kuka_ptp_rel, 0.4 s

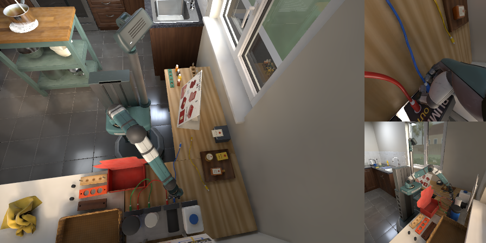R joints -31 52 85 18 -73, 616 303 797, 44 -41 -80, 1 89 -45, 7, tips 19 31 106, 19 62 108, 6 44 65. Torso joints 596. Base. Camera 639 282 2037, -43 12 -89, 15 99 6

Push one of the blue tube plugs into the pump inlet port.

PTP_REL {A1 0.04, A2 0.23, A3 -0.16, A4 -0.18, A5 -0.11}
GRIP(0.0)
SET_thumb({thumb_x 0.2, thumb_y 1.2, thumb_z 0.1})
SET_index({index_x -1.0, index_y 1.6, index_z 0.4})
